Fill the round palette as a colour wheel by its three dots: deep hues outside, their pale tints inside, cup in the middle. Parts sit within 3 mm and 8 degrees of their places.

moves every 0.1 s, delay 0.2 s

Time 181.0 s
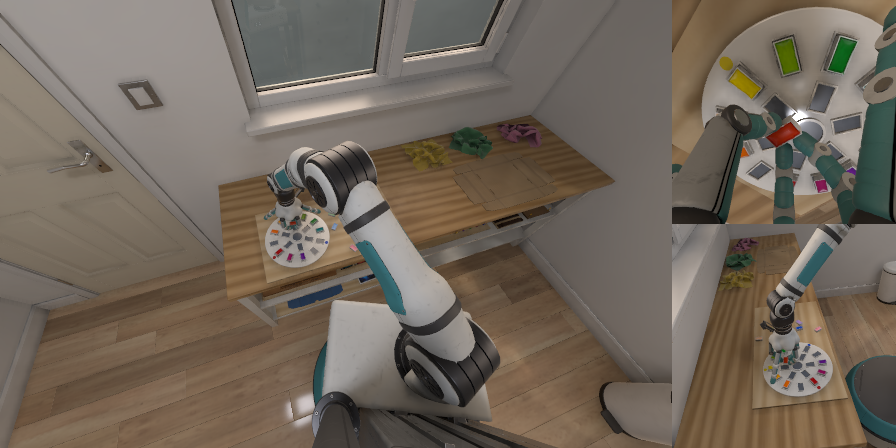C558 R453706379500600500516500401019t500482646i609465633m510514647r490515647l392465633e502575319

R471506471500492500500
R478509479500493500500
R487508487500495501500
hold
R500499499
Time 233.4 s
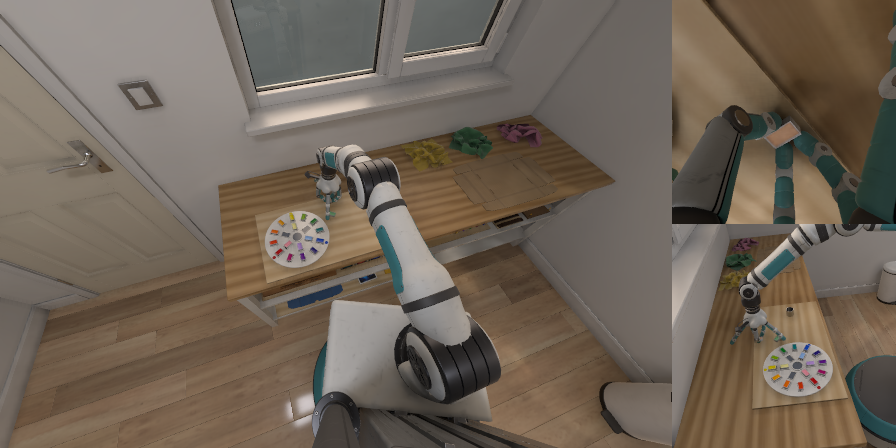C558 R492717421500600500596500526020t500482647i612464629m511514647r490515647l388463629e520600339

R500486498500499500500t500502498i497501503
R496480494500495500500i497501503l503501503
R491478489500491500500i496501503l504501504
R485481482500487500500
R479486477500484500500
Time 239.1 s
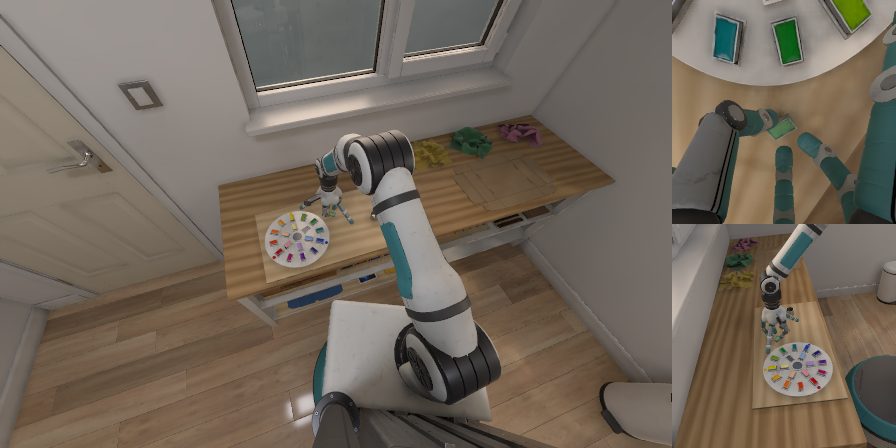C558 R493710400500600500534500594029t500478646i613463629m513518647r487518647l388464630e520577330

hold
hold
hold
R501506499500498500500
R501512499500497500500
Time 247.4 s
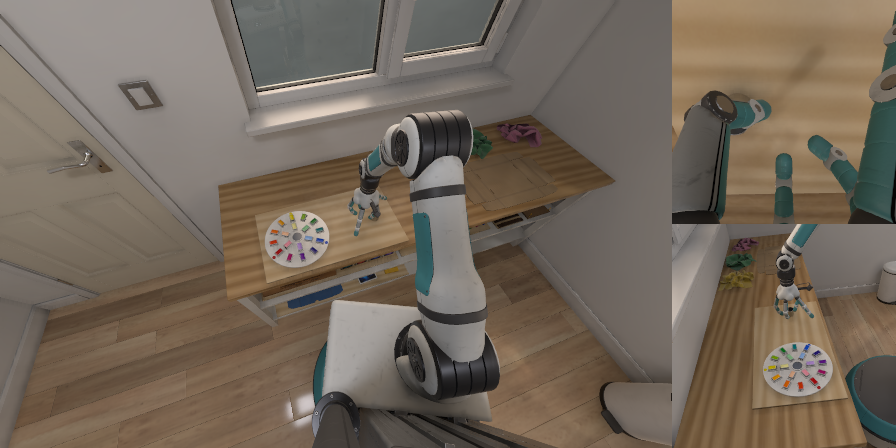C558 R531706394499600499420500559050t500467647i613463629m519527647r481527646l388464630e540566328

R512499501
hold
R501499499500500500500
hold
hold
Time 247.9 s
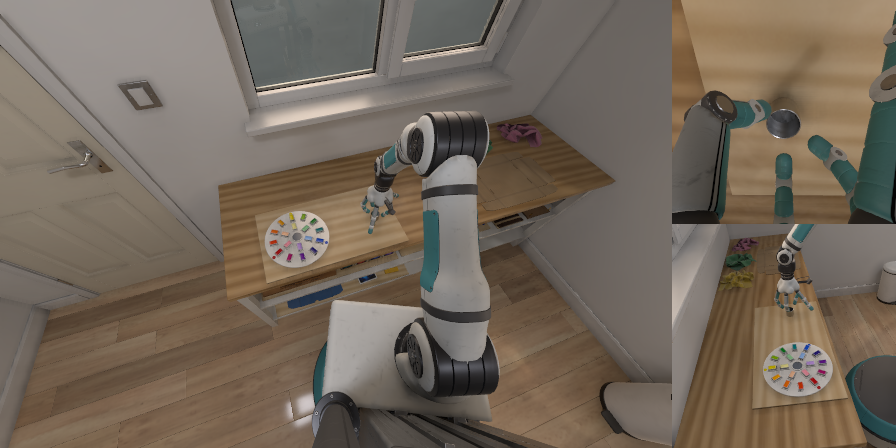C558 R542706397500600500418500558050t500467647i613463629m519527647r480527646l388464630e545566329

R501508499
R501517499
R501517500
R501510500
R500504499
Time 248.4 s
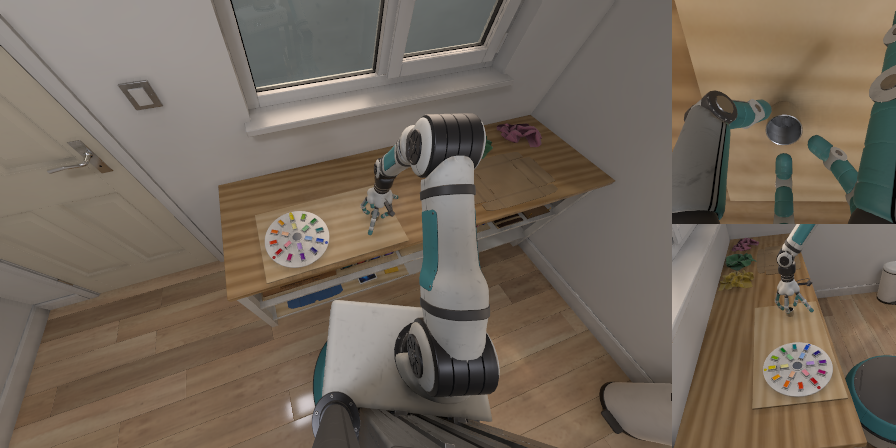C558 R542709397500600500418500558050t500467647i613463629m519527647r480527646l388464630e545569331

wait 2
R501499499
Rt500503500m499499500r501499500
Rt500506500m497496500r503496500
Rm495493500r505493500
Rt500506500m497496500r506492500
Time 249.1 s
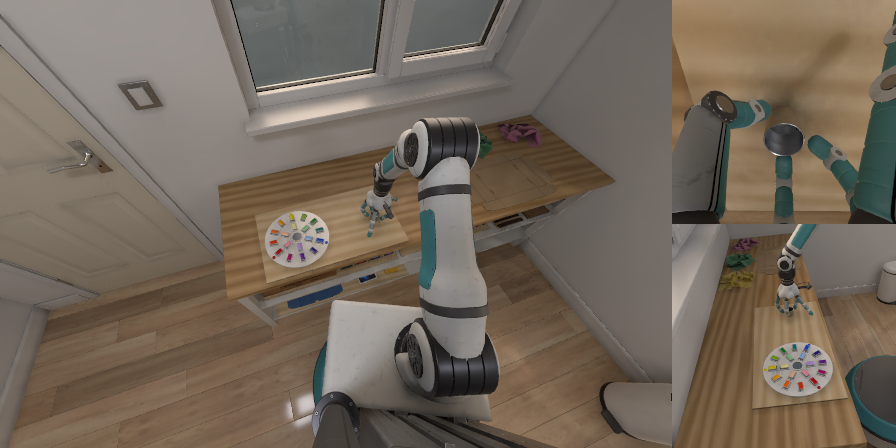C558 R542713397500600500418500558050t500467647i613463629m519527647r481527646l388464630e545571332

Rt500506500m497496500r503496500
Rt500502500m499499500r500499500
Rt500504498i498500501m498497499r501498499l501500500
Ri496501503r502497498l502501502
R501498499t500505498i496501504m497496498r503496498l503501503
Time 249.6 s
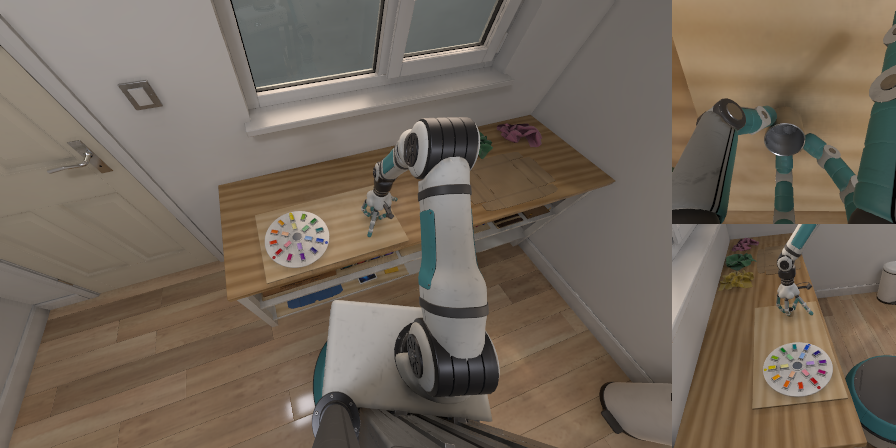C558 R542713397500600500418500558035t500475648i613463629m515521647r485521647l388464630e545571332

R501493499i494502505l502501502
R499486498
R492481496i495502504
R483480494500501500500i496502503l501500501
R471486491
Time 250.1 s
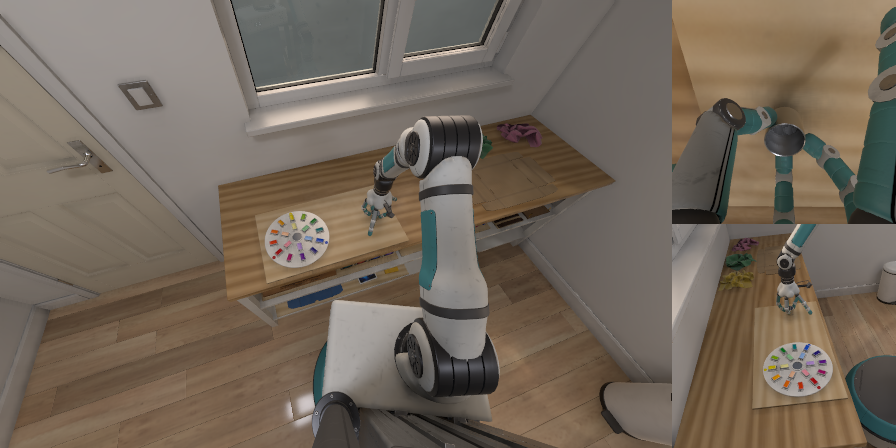C558 R542710396500600500418500558034t500475647i606465635m515521647r485520647l392465634e545569330

R461493487500501500500
R455497485500502500500
R452498484500502500500
R451499484500502501500
R451500484500502501500
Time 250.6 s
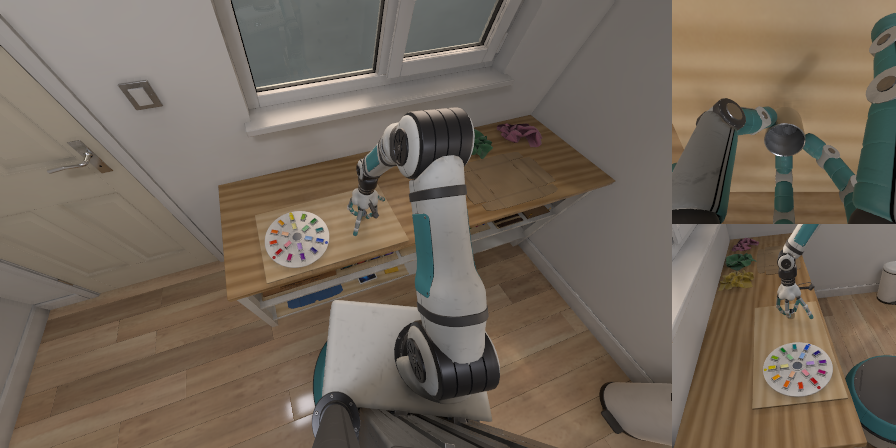C558 R524704391501600500420500560034t500475647i603467637m515521647r485520646l393465634e536564326

R451499484
R451499483500502500500
R452499483
R451499484500502501500
R451498484500502501500
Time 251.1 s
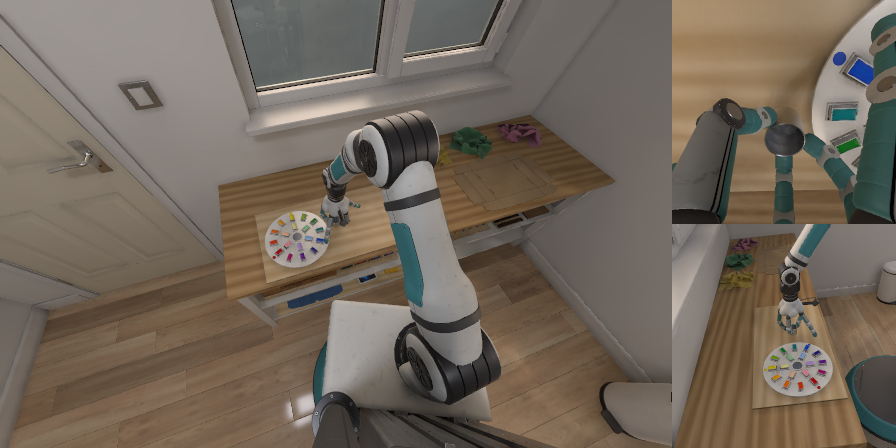C558 R497704383501600500422500563034t500475647i603467638m515521647r485520646l393465634e522563321

R452498484
R454499485500502501500
R459500486
R468502489500501501500
R479505492500501500500
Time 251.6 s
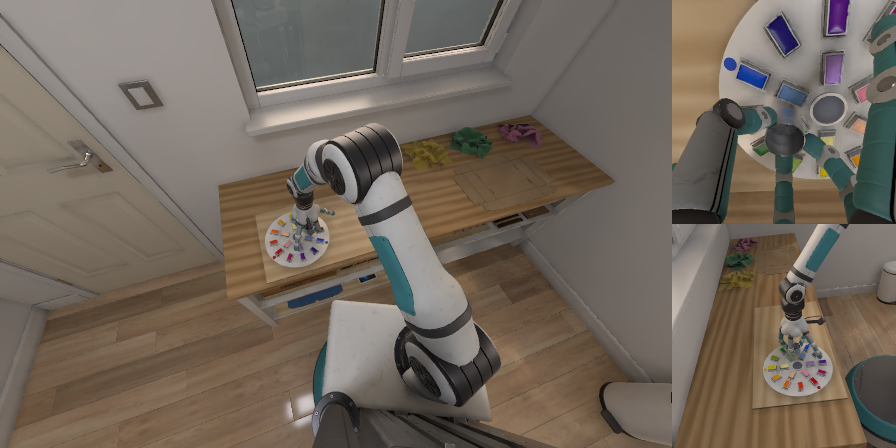C558 R470704374501600500424500565034t500475647i603467638m515521647r485520646l393465634e508566317

R490504496
R497500499500500501500
hold
hold
R501503499
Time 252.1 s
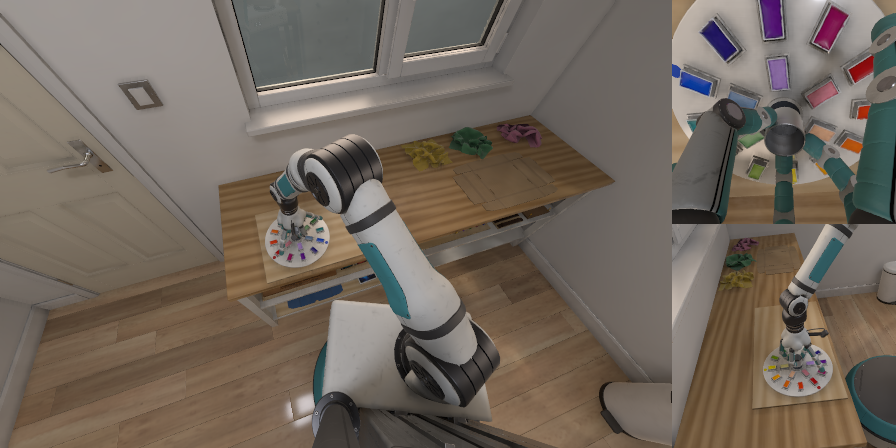C558 R459706371501600500425500567034t500475647i603467638m515521647r485520646l393465634e503569315

R502506499
R502507499
R501505499
R501503499
R501502499
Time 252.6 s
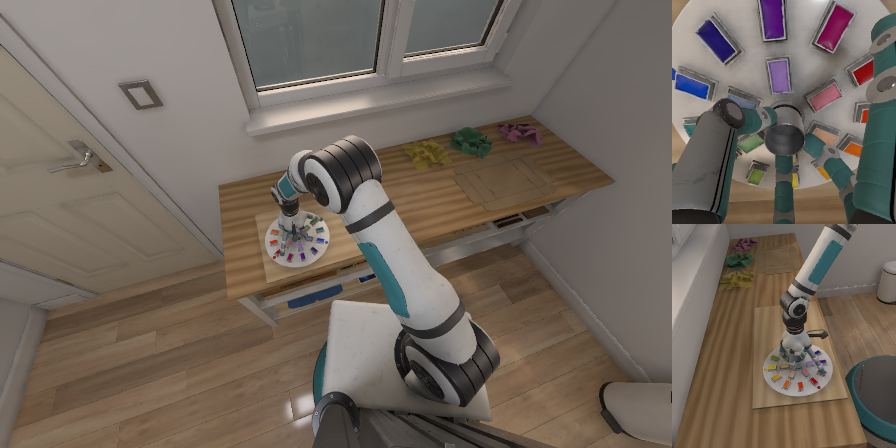C558 R459709371500600500425500567034t500475647i603467638m515521647r485520646l393465634e502571316

hold
hold
hold
Rt500502499m498498499r501498499
Rt500501500m500499500r500499500
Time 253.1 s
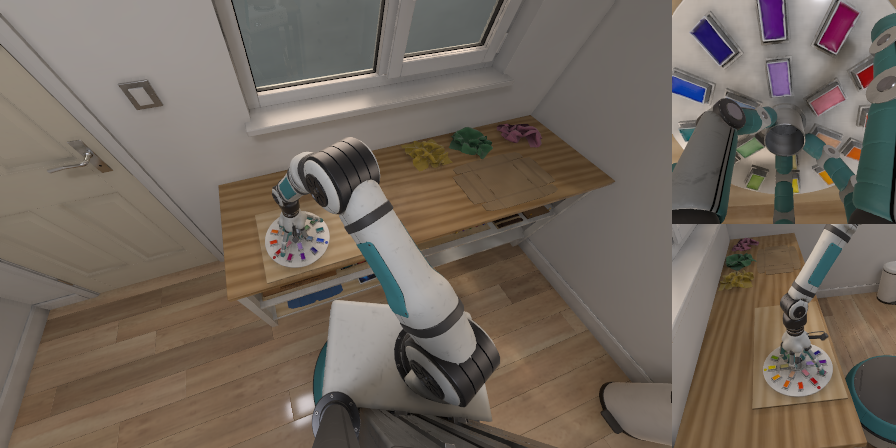C558 R460710371500600500425500567034t500475647i603467638m515521647r485520646l393465634e502572317

Rt500499500m500501500r500501500
Rt500499500m501501500r500501500
Rt500499500m501501500r499501500
R501498499t500499500m501501500r499501500
R501492499t500495500i501500500m503504500r497504500
R500485499t500492500i505498496m505506500r495507500l497499497
R500480499t500489500i507497494m506509500r494509500l496499496
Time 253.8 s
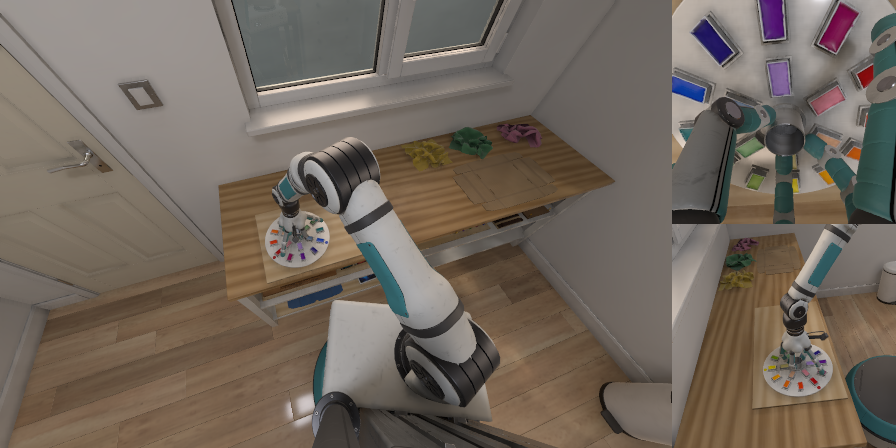C558 R460710371500600500425500567038t500474647i603467638m516522647r484521647l393465634e502572317

R501478498t500489499i507497494m507510500r493510500
R500477494500504500500t500489499i506498495m507510500r493510500
R499478488500508500500t500489500i504499497m507510500r493510500l497499498
R498480480500511500500t500489500m507510500r493510500
R497482475500513500500t500488500m507510500r493510500l496499497
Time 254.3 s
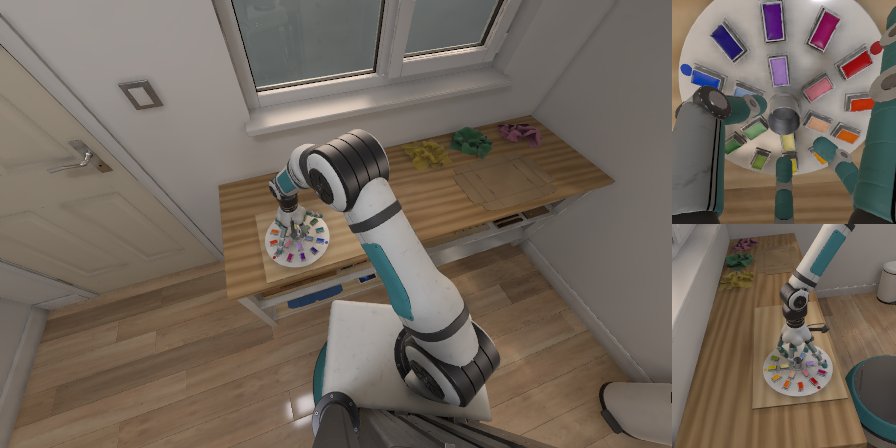C558 R459700370500600500427500568065t500460647i611464631m524533647r476533647l393465634e504565313

R497482473500514500500t500488500m507510500r493510500l496499496
R497481474500513500500t500488500m507510500r493510500
R498485479499512500500t500489500m507510500r493510500l497499497
R499491485499509500500t500489500m507510500r493510500l498499498
R500496492500505500500t500489500m507510500r493510500
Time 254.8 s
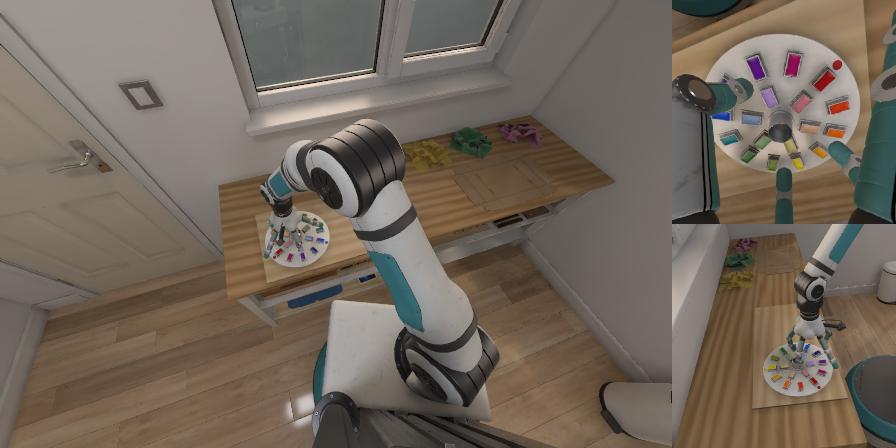C558 R457690358500600501445499584100t500442647i612464630m534547647r466547647l390464632e506555304

Rt500489500m507509500r493510500l497499497
Rt500488499m507509499r493510499
Rt500489499m507509499r493509499
Rt500492500
Rm503503500
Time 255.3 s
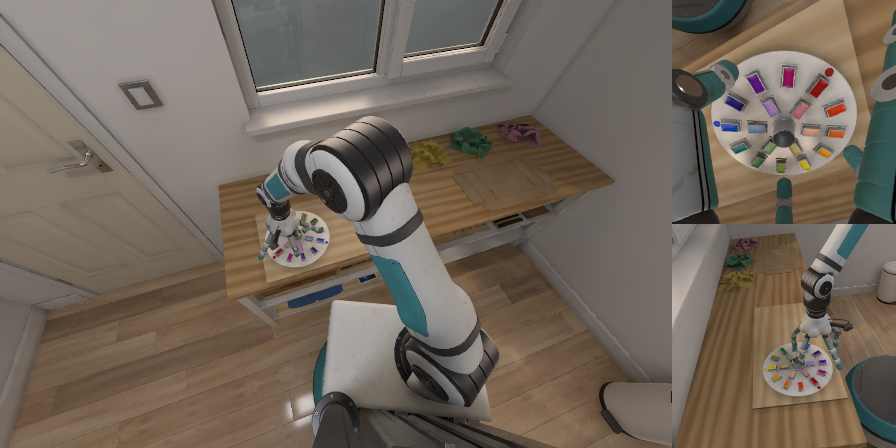C558 R457688354500600500453500588135t500425647i612464630m544561647r456561647l389464631e507553301

Rr499501500
hold
hold
hold
hold
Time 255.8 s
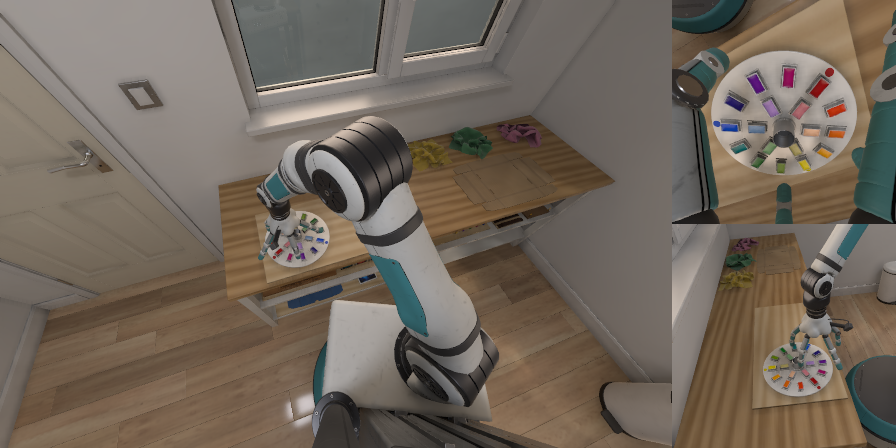C558 R457688354500600500453500588151t500416647i612464630m549567647r451567646l389464631e507553301

hold
hold
hold
hold
hold
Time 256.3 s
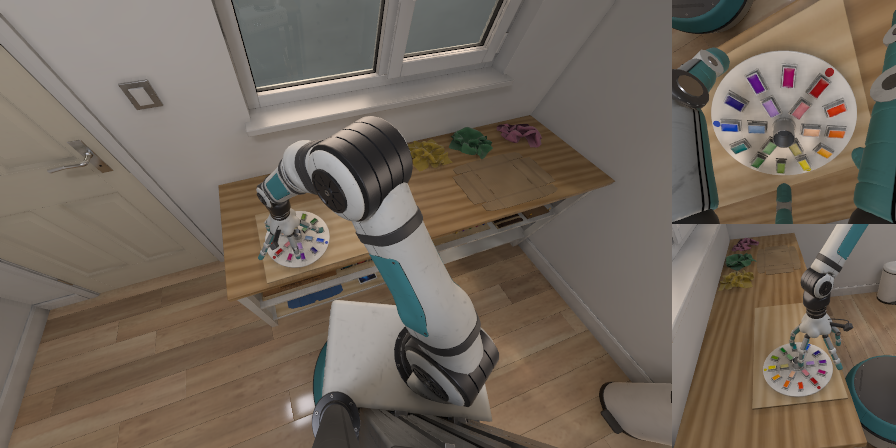C558 R457688354500600500453500588151t500417647i612464630m549567647r451567646l389464631e507553301

done
